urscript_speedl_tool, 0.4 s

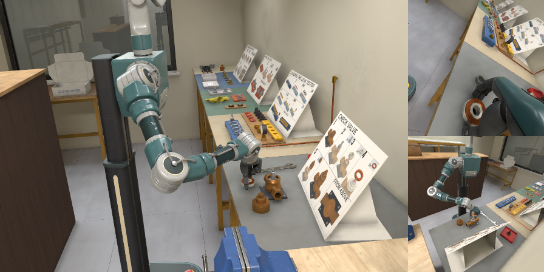R 126 669 1289, 0 100 1, 17 -1 98, 60, tips 15 9 125, 24 84 126, 6 84 125, -10 41 65, -21 39 60. Base. Camera 684, -2 34 94, 100 6 0

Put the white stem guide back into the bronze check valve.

speedl(in_tool([0.000, 0.000, 0.000, 0.00, 0.00, 0.00]), a=5)
rq_move(119)
set_thumb([0.000, 0.010, 0.000])
set_index([0.000, -0.014, 0.000])
set_middle([0.000, -0.011, -0.001])
set_ring([0.000, 0.000, 0.000])
set_little([0.000, 0.000, 0.000])
set_base([0.000, 0.000, 0.000])
